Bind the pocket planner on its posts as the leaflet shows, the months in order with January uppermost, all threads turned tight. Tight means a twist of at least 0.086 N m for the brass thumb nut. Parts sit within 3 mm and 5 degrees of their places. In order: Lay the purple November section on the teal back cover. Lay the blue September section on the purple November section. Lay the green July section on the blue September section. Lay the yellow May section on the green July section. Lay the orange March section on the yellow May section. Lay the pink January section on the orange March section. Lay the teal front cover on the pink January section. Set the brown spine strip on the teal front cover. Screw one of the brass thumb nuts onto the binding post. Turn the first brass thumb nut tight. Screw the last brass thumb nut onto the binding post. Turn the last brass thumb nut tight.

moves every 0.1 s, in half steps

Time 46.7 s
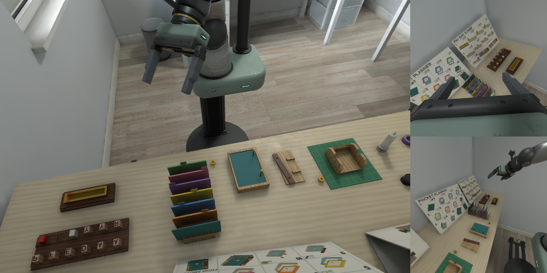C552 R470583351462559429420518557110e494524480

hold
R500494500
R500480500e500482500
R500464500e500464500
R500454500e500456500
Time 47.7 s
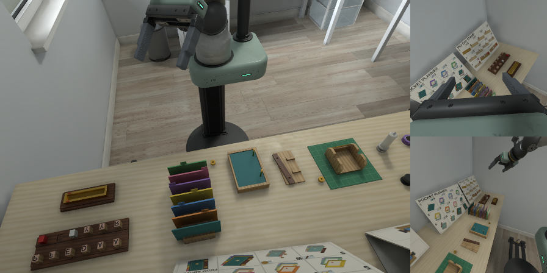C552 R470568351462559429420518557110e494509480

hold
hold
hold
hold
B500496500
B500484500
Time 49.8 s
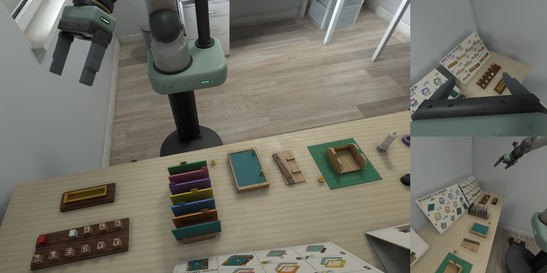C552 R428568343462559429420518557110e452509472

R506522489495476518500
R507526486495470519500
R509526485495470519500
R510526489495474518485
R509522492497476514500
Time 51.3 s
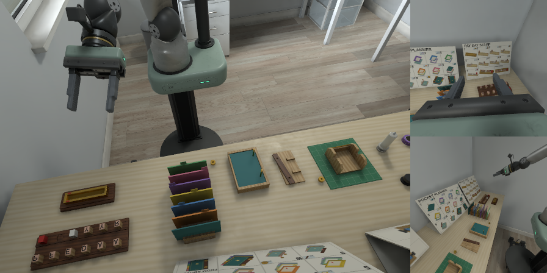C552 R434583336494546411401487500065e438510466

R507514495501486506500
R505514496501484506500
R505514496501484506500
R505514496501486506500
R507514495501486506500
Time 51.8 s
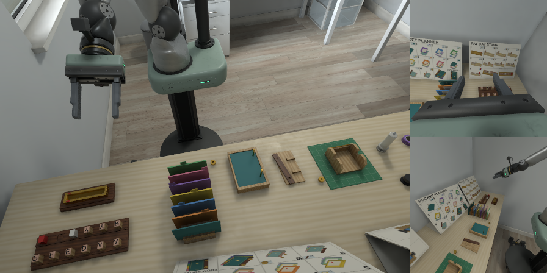C552 R436588335504546411403480485065e423514464

R507514495501484508485
R511530491506468513500
R520554485508444518480
R525572483511430519500
R528576484512426519495
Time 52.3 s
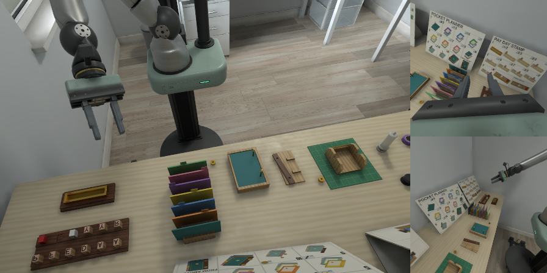C552 R441601332535554424423470443035e399527456

R529574487515426515500
R523574488520426511494
R524574490523428508500
R525574492523432503494
R521572493523436499500e533542375
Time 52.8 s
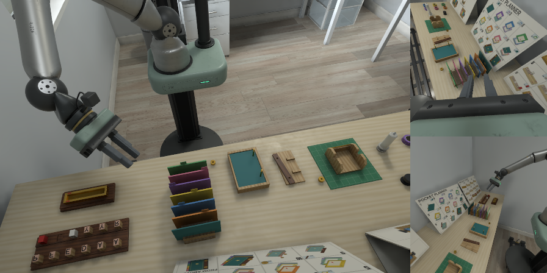C552 R447621329568568472479481404023e395539428

R522570495526442495497e544550374
R525566498524452494500e541556389
R526562500519462494500e535556409
R527558501514474496500e527550432
R531556502510484498500e519540453
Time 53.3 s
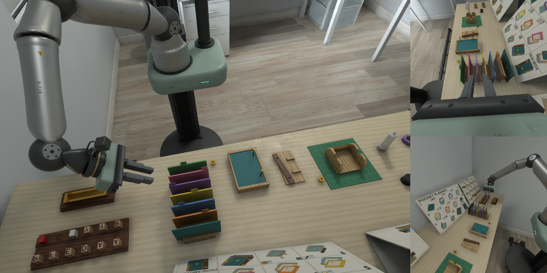C552 R454639328575565511516499401020e404554401

R521538504e510524474
R510516502
R501502502500500500500
hold
hold
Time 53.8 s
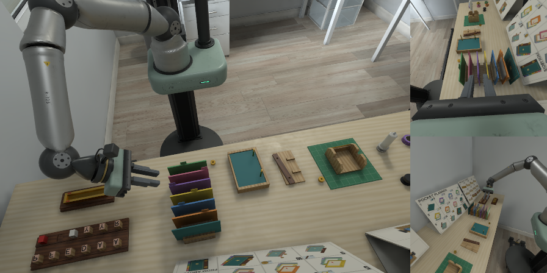C552 R456642328575565513518500402020e406557397

R510520502
R522546506
R532558508
R534552509
R534542509
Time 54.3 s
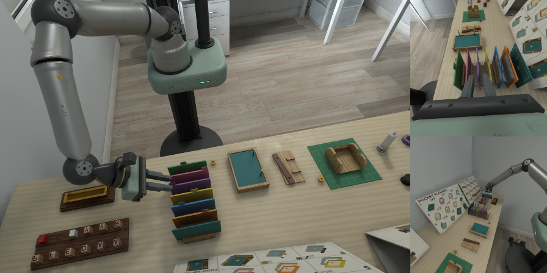C552 R463654330575565514518500402020e405562394

R534534507
R531526506
R526520504e511502491
R514512503
R507508501500500500480
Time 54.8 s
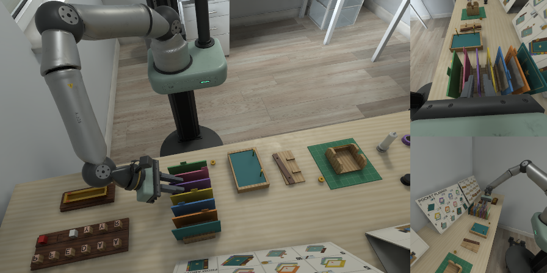C552 R470660332575565513518500402020e408564391

R503504501
hold
hold
hold
R502480499
R503450501
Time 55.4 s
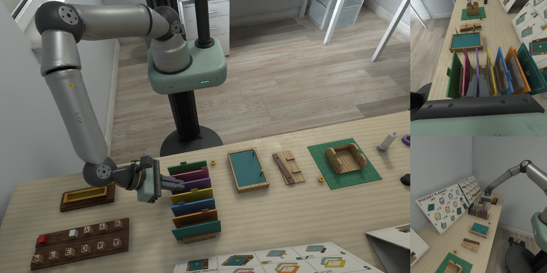C552 R470659331575565513518500402003e408563391

R505418502
R512394502
R518392505504502498500e522434536
R521402508507506495500e521444533
R528430514515514489500
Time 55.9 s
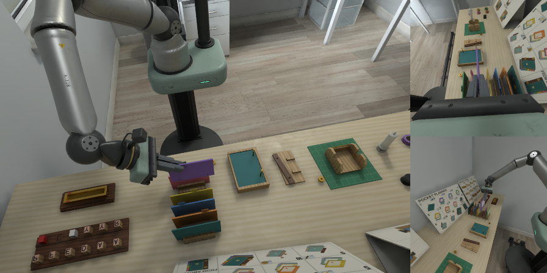C552 R473635332575565513516501401003e412548400

R535458520523522483500
R542486526530530478500
R545506528535536474500
R546516530537536471500
R546518530538536473500e468524503
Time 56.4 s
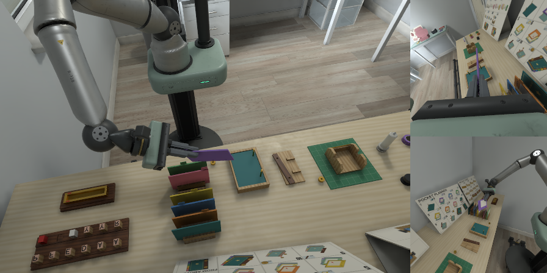C552 R485629340590544505491530405003e407548403

R545518528538538473500e468526503
R545518528538538473500
R542518527538538473500
R542518527538538473500
R542518527538538473500
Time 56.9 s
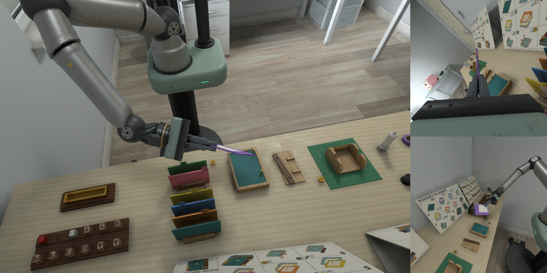C552 R497634347596521483473567431003e395559404

R540520526536536473500e439590505
R539522525536536473500e449602498
R536526524535534474500e477582486
R531534521534532477500e509552470
R527542517533530479500e535532454
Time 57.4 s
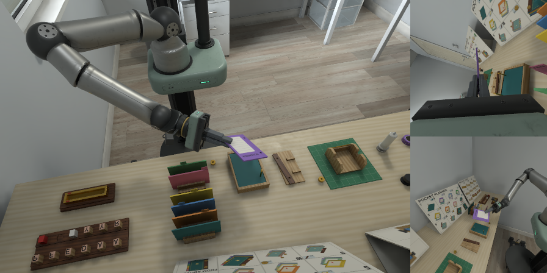C552 R508641354590509457475591467003e386581401

R521548513529528481500e541534449
R517554510527528482500e549538446
R514560507523524483500e557540445
R511564506520520487500e547546453
R506546504516514491500e527540473
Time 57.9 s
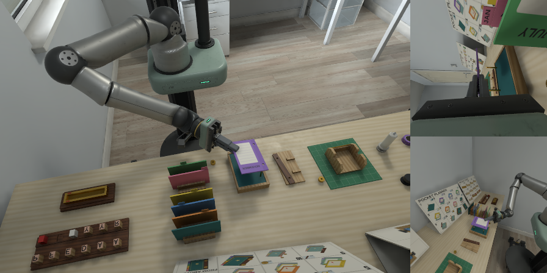C552 R512657357579508439486599495003e399592387

R501520502
hold
hold
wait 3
R502498499
hold
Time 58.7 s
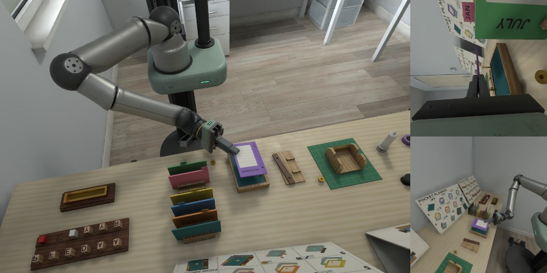C552 R513659357577508437488599498003e400594386

hold
hold
R500502500498502501500
R498508501
R498510501
R500510500
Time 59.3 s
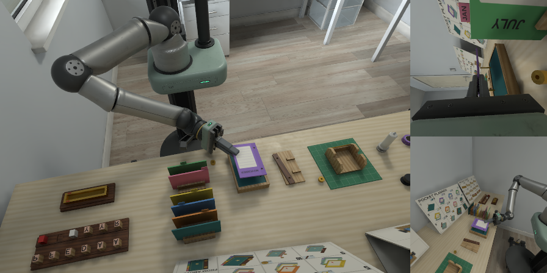C552 R512660357577508436487599497003e400595386

R500510500
R500512500
R500512500
R500512500499502503500
R500510500498502505500
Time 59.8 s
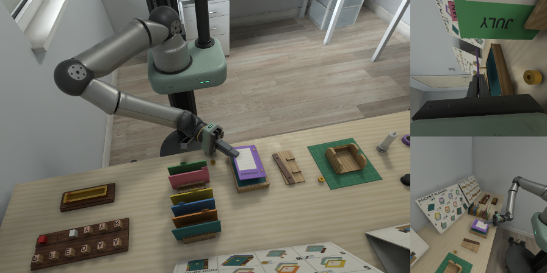C552 R512663357576508436487599497003e401598385

R500512500499500507500
R500516500501500508500
R502520499502500510500
R502512499501500508500
R500510500501500506500
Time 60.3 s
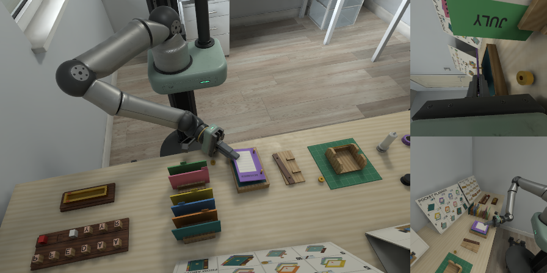C552 R513667357575513436480598496003e403598384

R500508500500500504500
hold
hold
R500500500500500500510
R500500500500500500508
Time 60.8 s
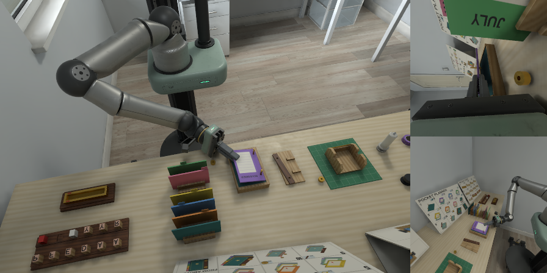C552 R513668357575514436479598496013e403598384

hold
hold
hold
R486498513
R465498530
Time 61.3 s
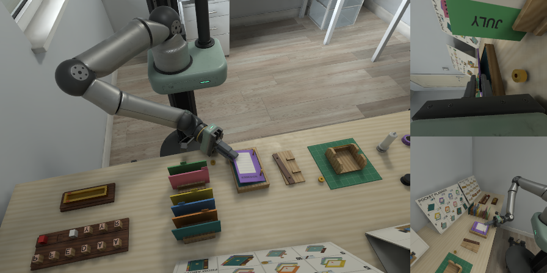C552 R511667359575514436479598496011e402598384

R456490534496496502500e465478526
R458478529493492503505e471462528
R469446513483482512500e481416532
R479412496473472518507e493368540
R484400483466464523500e483370562
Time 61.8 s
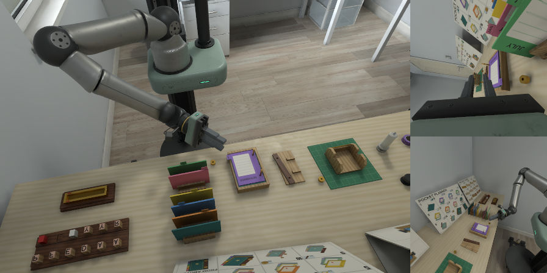C552 R502656363582513444472594481020e396579393

R481408476465462524500e461408580
R470430465463462525500e461442571
R461458456464460527500e481458547
R456482443463460525500e508466514
R451498438463462525500e523476492
